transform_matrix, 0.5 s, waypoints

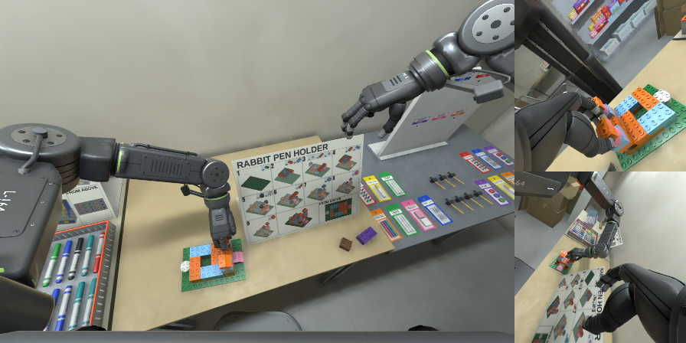R 449 -219 422, 0 0 -100, 6 100 0, 51, tips 13 8 105, 20 71 105, 6 71 105, -8 34 55, -18 33 50. L 346 101 125, 1 -1 -100, 98 19 0, 26, tips 12 -19 104, 20 -57 106, 5 -58 106, -9 -36 47, -18 -35 43. Base. Head 0 52. Camera 130 -1 700, 62 0 -79, 0 -100 0
right matrix: -0.998 0.063 0.000 0.449 0.063 0.998 0.004 -0.219 0.000 0.004 -1.000 0.422; gripper: 0.051; thumb: 0.013 0.008 0.105; index: 0.020 0.071 0.105; middle: 0.006 0.071 0.105; ring: -0.008 0.034 0.055; little: -0.018 0.033 0.050
left matrix: -0.195 0.981 0.006 0.346 0.981 0.195 -0.012 0.101 -0.013 0.003 -1.000 0.125; gripper: 0.026; thumb: 0.012 -0.019 0.104; index: 0.020 -0.057 0.106; middle: 0.005 -0.058 0.106; ring: -0.009 -0.036 0.047; little: -0.018 -0.035 0.043
base: 0.000 0.000 0.000
head: 0.000 0.900

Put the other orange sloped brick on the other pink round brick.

right matrix: -0.998 0.064 0.001 0.449 0.064 0.998 0.003 -0.219 -0.001 0.003 -1.000 0.422; gripper: 0.052; index: 0.020 0.072 0.105; ring: -0.008 0.034 0.056; little: -0.018 0.033 0.049
left matrix: -0.194 0.981 0.007 0.346 0.981 0.194 -0.012 0.101 -0.013 0.004 -1.000 0.120; gripper: 0.011; thumb: 0.014 -0.038 0.099; index: 0.019 -0.047 0.103; middle: 0.005 -0.049 0.102
head: 0.003 0.903
